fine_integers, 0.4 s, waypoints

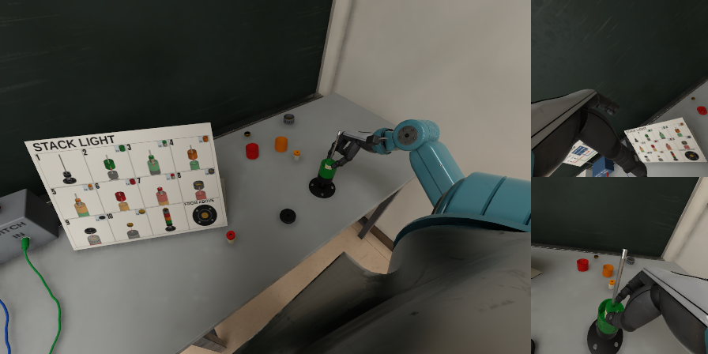R 366 -492 130, 25 43 -87, 87 -49 0, 11, tips 15 28 125, 15 63 126, 6 45 64. L 398 -68 701, 12 0 -99, -99 0 -12, 96, tips 15 12 123, 21 -106 124, 4 -106 125. Base. Camera 123 -48 580, 52 -41 -75, -61 -79 0
36566,-49204,12958,-24271,-14181,-6489,1128,1526,2785,12459,1542,6348,12584,649,4478,6436,39779,-6752,70058,-21614,21616,-1272,9600,1519,1197,12310,2119,-10567,12424,408,-10621,12529,0,0,0

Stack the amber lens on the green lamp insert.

35015,-54123,15383,-24718,-13577,-6607,2431,1521,1650,12442,1557,7509,12568,649,4478,6636,39772,-6769,70060,-21614,21614,-1271,9600,1519,1197,12310,2119,-10567,12424,408,-10621,12529,0,-1,0
